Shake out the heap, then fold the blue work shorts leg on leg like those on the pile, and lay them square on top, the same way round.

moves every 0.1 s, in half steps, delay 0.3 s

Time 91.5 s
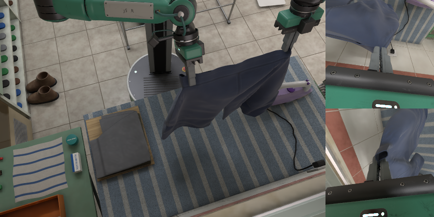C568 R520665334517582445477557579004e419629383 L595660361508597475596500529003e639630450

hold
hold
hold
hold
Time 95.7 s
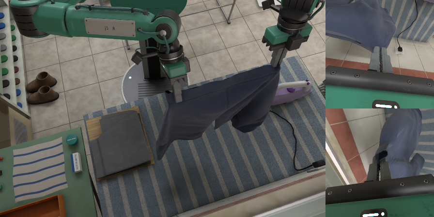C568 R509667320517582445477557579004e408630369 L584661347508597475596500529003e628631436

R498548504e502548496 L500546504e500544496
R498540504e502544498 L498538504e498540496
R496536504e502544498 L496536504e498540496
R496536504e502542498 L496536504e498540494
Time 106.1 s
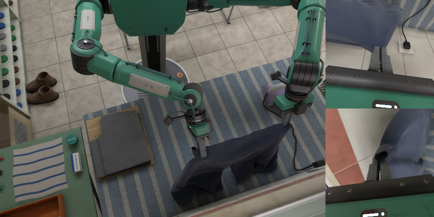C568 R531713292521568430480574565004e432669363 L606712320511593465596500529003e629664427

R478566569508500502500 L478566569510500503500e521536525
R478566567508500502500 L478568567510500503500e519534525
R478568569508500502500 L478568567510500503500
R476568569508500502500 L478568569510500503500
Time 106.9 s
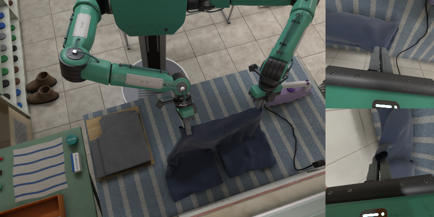C568 R522742319519575437478566572004e421677360 L598741347507597478596500529003e638678441

R478566569506500502500 L478566567512500503500
R478566567506500502500 L480568567512500505500
R478568567506500502500 L478566569510500503500e505516514
R478568569506500502500 L478568571510500503500e503512512
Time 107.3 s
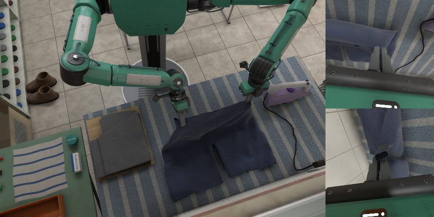C568 R518757333518578440478563575004e420683358 L593756362505599485596499529003e641683446

R476568571506500502500 L478566569510500503500
R476568569506500502500 L478566569510500503500
R478566567506500500500 L478568569510500503500e500504498
R478568567506500500500 L478568569512500503500e500496492
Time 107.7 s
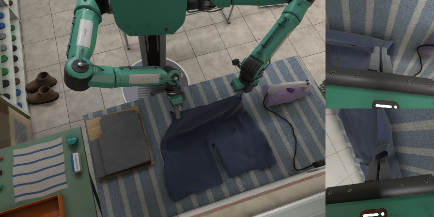C568 R514772348517581443477559577004e421692357 L589772376503600493596500529003e642687450

R478566567506500502500 L478564567510500503500e497492484
R476566569508500502500 L478566569510500503500e495496478
R478560567508500502500 L481560565508500502500e493490472
R481556563510500503500 L481554563506500502500e493492472
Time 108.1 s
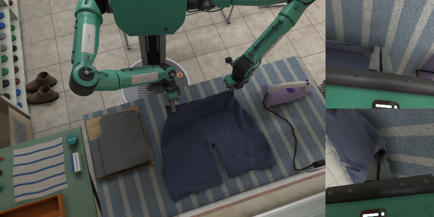C568 R509789364516583447476555580004e423702357 L584789393500600501596499529003e642688449

R481548557512500503500 L481546555e494494470
R483536549510500503500 L484536545e492490466
R488522531506500502500 L491520528e491490472
L495504510502500500500
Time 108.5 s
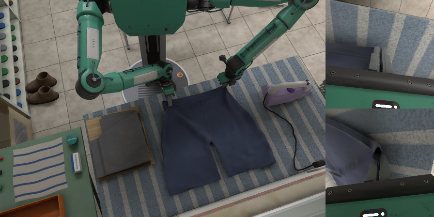C568 R505799375514587453475550583004e425712358 L581799404499600505596500529003e641687444

hold
L500498502
hold
hold
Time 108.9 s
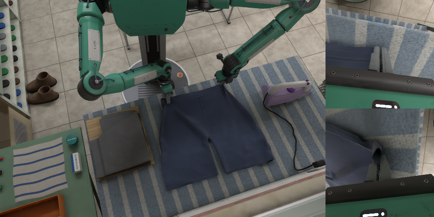C568 R504802379514588455475547584004e426715358 L580802407499600505596500529003e640685440

hold
L498502502
L498508502500500500517
L498506502
hold
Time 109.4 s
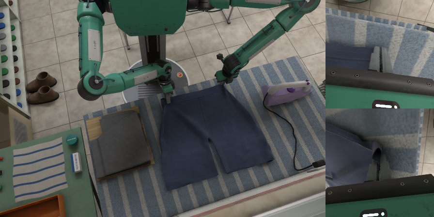C568 R504802379514588455475547584004e426715358 L580802407499600505596500529003e640686440

hold
hold
hold
hold
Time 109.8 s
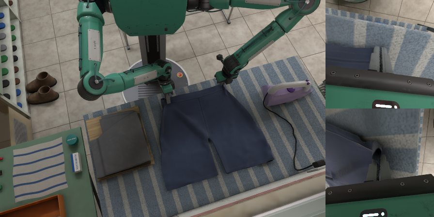C568 R504802379514588455475547584004e426715358 L580804407499600505596500529011e640686439

hold
L498496502
L500488502500500500503
L502476502
L504456498
L504436494498500500532e509494559
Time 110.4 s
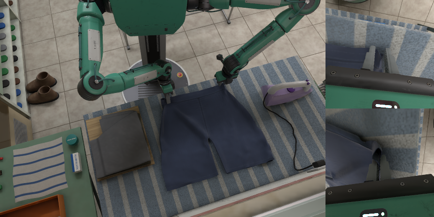C568 R504802379514588455475547584004e426715358 L580803407499600506596500529023e640686440

L503420488e510510571
L501414484500500498540e511508561
L503408482500500498533e502488540
L505406482502500498535e497460524
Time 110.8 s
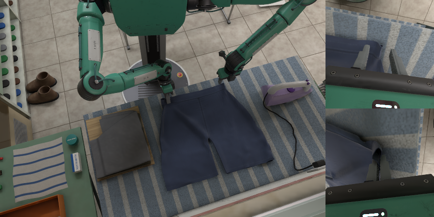C568 R504802379514588455475547584004e426715358 L581790405498600505596500529055e642686453

L505418484e493450512
L503438490e494460508
L502464496500500500500e496478506
Le498490502
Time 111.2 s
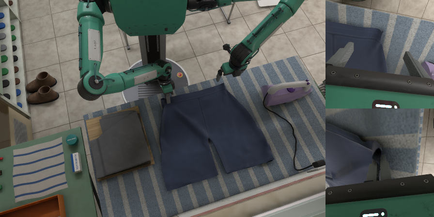C568 R504802379514588455475547585004e426715358 L582772401499600505596500529110e642680459

L500496502
hold
hold
hold
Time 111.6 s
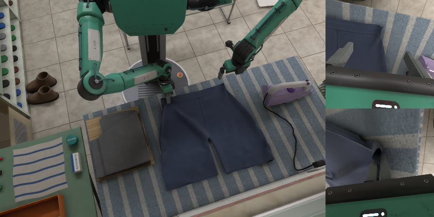C568 R504802379514588455475547584004e426715358 L582767400499600505596500529110e641676460

hold
L500500500
hold
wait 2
L498496502
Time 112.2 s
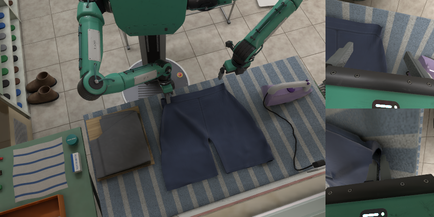C568 R504802379514588455475547584004e426715358 L582768400499600505596500529110e641677460

hold
L500496502500498500500
L502496500500496500500
L502496498498496502500e503512510
L502496498498496502500e505518512
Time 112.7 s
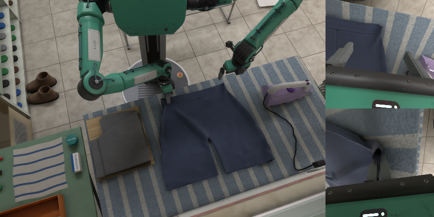C568 R504802379514588455475547584004e426715358 L582767400499600505596500529110e641677460

L504494498498494502500e502518508
L504494496500492502500e505518510
L502492494498492504500e503522512
L502492494498492504500e505524514
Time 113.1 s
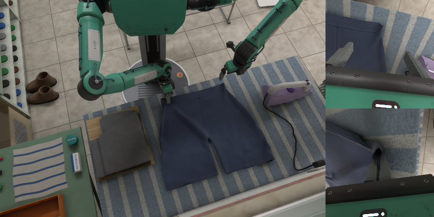C568 R504802379514588455475547584004e426715358 L583767399497600504595501533110e641679462

L502492492500492504500e507528512
L502492492500490506500e505534512
L501494490498490506500e505538512
L499492488498492506500e506538508
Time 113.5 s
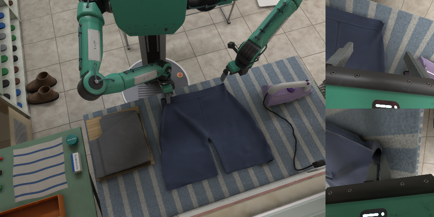C568 R504802379514588455475547584004e426715358 L584765397494600503592505538110e642683465

L497492486500492508500e504540502
L493490484500492508500e506544502
L491490484500494508500e502544494
L487488481500494508500e504544492
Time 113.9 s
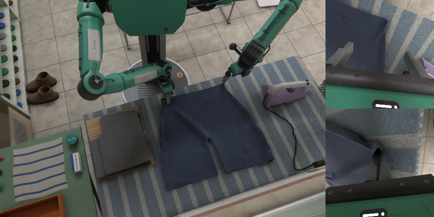C568 R504802379514588455475547584004e426715358 L584764393488599502589510545110e643690467

L485488479499494510500
Re500500498 L483486477499496510500e501544482
L479484475500498508500e501544476
L473480471500500508500e500544466
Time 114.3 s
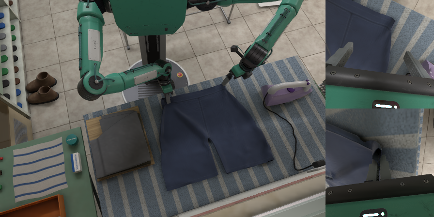C568 R504802379514588455475547584004e426715358 L582762389481598501586516549110e644699466

L473480471500502508500e496536460
L473478471500502508500e496530462
L471474470500504508500e492526454
L469472470500504506500e493522452
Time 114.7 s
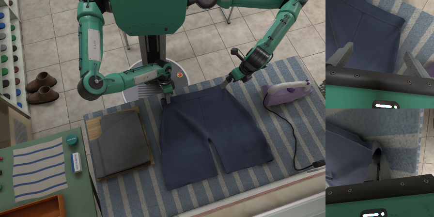C568 R504802379514588455475547585004e426715358 L578759383475597501585521549110e643707460

L469468470500506504500e493516450
L469466470500508502500e489506441
L468464470500508500500e491498443
L469462472500508498500e489492443
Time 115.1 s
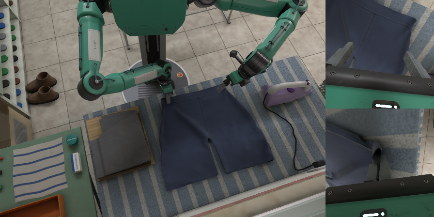C568 R504802379514588455475547585004e426715358 L572753376471596502585525546110e642711450

L471460476500508498500e487490445
L473458477500508496500e485482443
L473456479500508494500e487476447
L475456479498508494500e483472447
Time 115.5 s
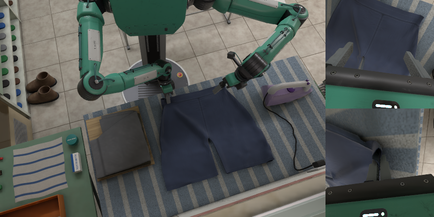C568 R504802379514588455475547584004e426715358 L565744368472596505588524540110e639710438

L477456481498508492500e486468455
L481454483498506492500e484464457
Re500498500 L483454485499506490500e484460461
Re502500500 L485458489499504490500e482460463
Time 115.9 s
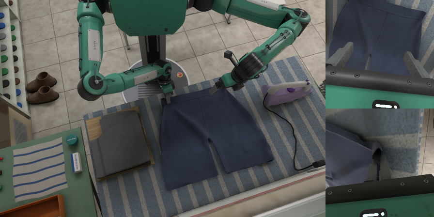C568 R504802378514588455475547584004e426715358 L560735364478597506592519534110e636704427

L485458489499504490500e484458469
L488458491499504490500e483456473
L490460493499504490500e483462475
L490462493499502490500e485464479
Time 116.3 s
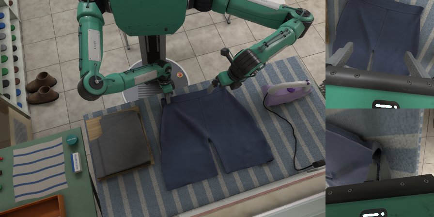C568 R504802379514588455475547585004e426714358 L557726360485599505594512531110e633694419

L492466496499502490500e485466481
L494468498499502490500e487466485
L494472498498500492500e489470489
L494476498498500494500e490476491
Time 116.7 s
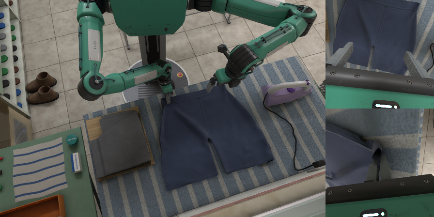C568 R504802379514588455475547584004e426714358 L556719359493600505596505529110e630686415

L496478500498500494500e490480491
L496482500e492482494
L496486502500500498500e494488496
L498490502500500498500
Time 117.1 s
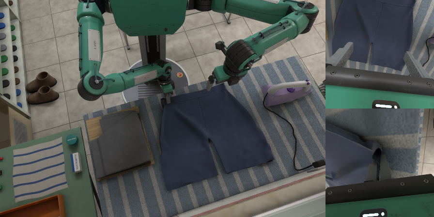C568 R504802379514588455475547584004e426714358 L556714358497600504596501529110e628680414

hold
hold
hold
hold
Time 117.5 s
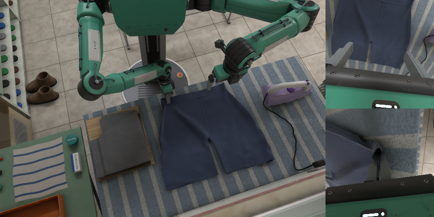C568 R504802379514588455475547584004e426714358 L556713358499600504596500529110e627678413

hold
L494498504
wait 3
L491510489498500498460
L479524475496500498460
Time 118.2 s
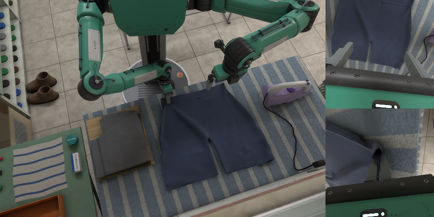C568 R504802379514588455475547585004e426714358 L555713358499600504596500529110e627678413

L468540458494500498460
L461550446494500498478
L457554440494500498500
L457556440492500500500e463514450
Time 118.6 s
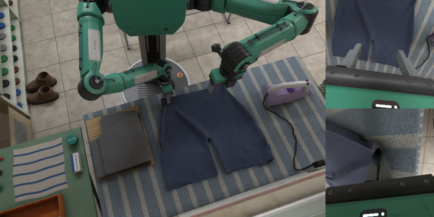C568 R504802379514588455475547584004e426714358 L552718353500600501596500529060e624679408

L457556442492500500500e460512452
L459554442492500498500
L457554440492500498500
L457556440492500498500
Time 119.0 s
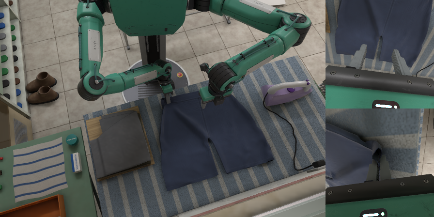C568 R504802379514588455475547585004e426714358 L543730339501600497596500529055e616682398

L459556442492500498500
L459554442492500498500
L459554440492500498500
L457554440492500498500e446526459
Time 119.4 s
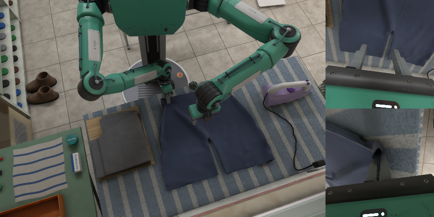C568 R504802379514588455475547585004e426714358 L534743326503600493596499529055e606687388

L457556440492500500500e444526461
L457554440492500500500e438526461
L459556440492500498500
L459552440492500498500
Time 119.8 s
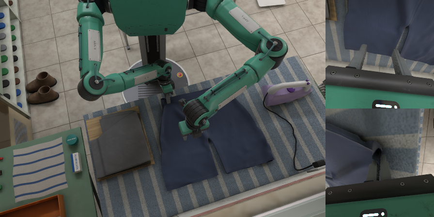C568 R504802379514588455475547585004e426714358 L525755313504599488596500529055e595692379

L459554442492500498500
L457554440492500498500
L459554440492500498500
L459554442492500498500
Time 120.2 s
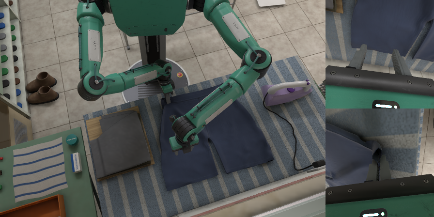C568 R504802379514588455475547585004e426714358 L516768299506598483596499529055e581699372

L459554442492500500500e417536482
L461552442492500498500
L468542452492500498500
L478530467
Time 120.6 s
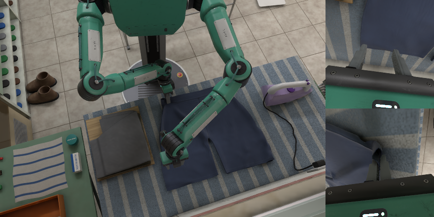C568 R504802379514588455475547585004e426714358 L507780286507597479596500529055e565707367

L491512484496500500500
hold
hold
L500498502
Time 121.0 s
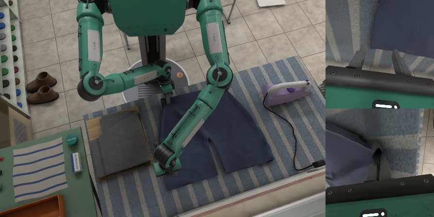C568 R504802378514588455475547585004e426714358 L502788278508597476596499529055e552713365

hold
hold
hold
hold
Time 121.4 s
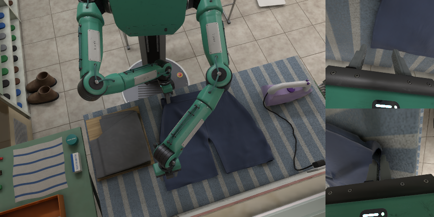C568 R504802379514588455475547584004e426714358 L502788278508597475596500529055e552713365

L502496504
hold
hold
L500498502
hold
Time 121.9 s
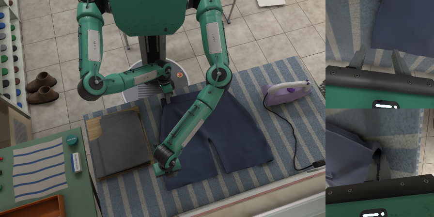C568 R504802379514588455475547585004e426714358 L503787278508597475596500529055e553712365

hold
L498506498500500500490
L498516492502500500500
L497528486504500502500
L495534482506500502500
L495538480506500502500
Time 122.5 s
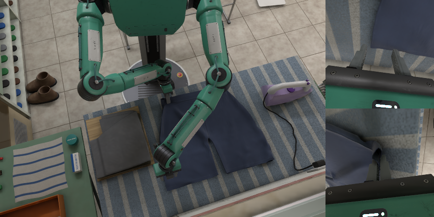C568 R504802379514588455475547584004e426714358 L503789277508597475596500529045e550714366

L495534482504500502500
L497526490
L498510500e395518521
L502500506500500500500e423508518
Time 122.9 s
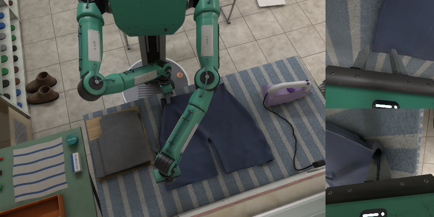C568 R504802379514588455475547585004e426714358 L502797273506598480596500529045e534721367

hold
hold
hold
hold
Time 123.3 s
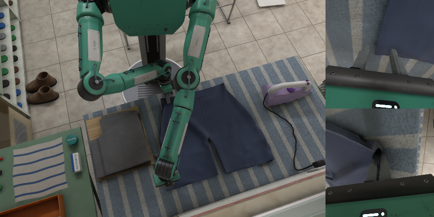C568 R504802379514588455475547584004e426714358 L501800271505598481596500529045e519723370

hold
L501498510
L501502512e508508496
L501506512
L503508512
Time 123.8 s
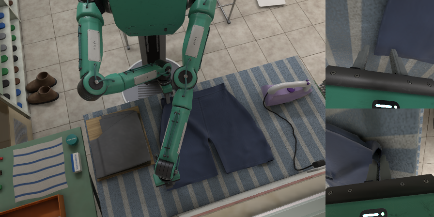C568 R504802379514588455475547585004e426714358 L501800271505598481596500529045e519723370

L503506512e490508503
L501502510e490504505
hold
hold
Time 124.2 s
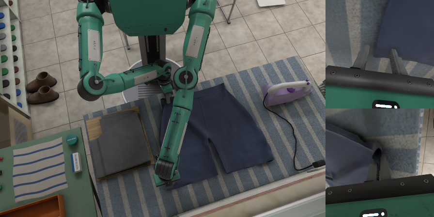C568 R504802379514588455475547585004e426714358 L502802272505598481596500529045e519724371

hold
L504496508
Le502502502
hold
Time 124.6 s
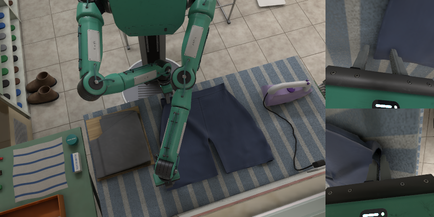C568 R504802379514588455475547585004e426714358 L501803272505598481596500529045e518724371

Re496502498 Le494506502
Re496502498 L502496508e500508500
Le502506496
hold
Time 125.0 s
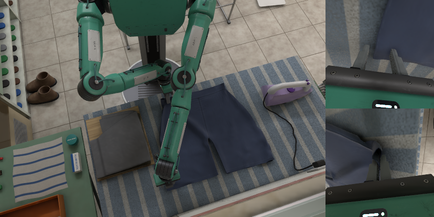C568 R504802379514588455475547585004e426715358 L501803271505598481596500529045e517725371

hold
hold
L502500508
L501504510e530510494
